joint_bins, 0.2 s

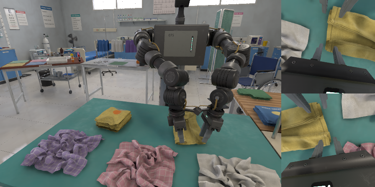R joints 83 -3 -115 41 -59 22 50, 649 -49 820, 0 21 -98, 100 0 0, 34. L joints 81 0 -103 42 -66 12 44, 640 55 820, 0 -21 -98, -100 0 0, 34. Torso joints 745. Base. Camera 1255 -196 1277, -93 -6 -37, -6 100 0

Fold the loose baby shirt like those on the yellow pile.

127 124 125 122 127 133 127 78 127 126 126 123 127 131 126 78 128 128 128 128
